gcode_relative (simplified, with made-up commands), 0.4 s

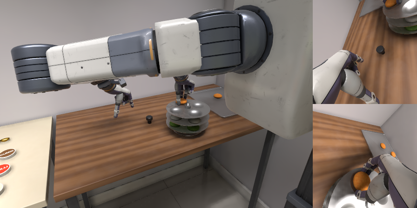R 491 8 126, 0 0 -100, 63 -78 0, 46, tips 15 14 125, 24 75 126, 6 75 125, -10 41 61, -22 40 55. L 563 268 103, 0 0 -100, -54 84 0, 71, tips 15 12 123, 15 -104 124, 6 -44 75, -10 -41 66, -21 -40 59. Base. Camera -208 463 484, 83 -38 -42, -43 -90 -3

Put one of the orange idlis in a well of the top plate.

T1 G91 G1 X0.2 Y0.2 Z0.9 A0.0 B0.0 C0.0 S51.1
T1 M100 (thumb) -0.2 -8.3 0.3
T1 M100 (index) 0.4 6.3 0.4
T1 M100 (middle) 0.0 4.9 0.7
T2 G91 G1 X0.0 Y0.0 Z0.0 A0.0 B0.0 C0.0 S70.8
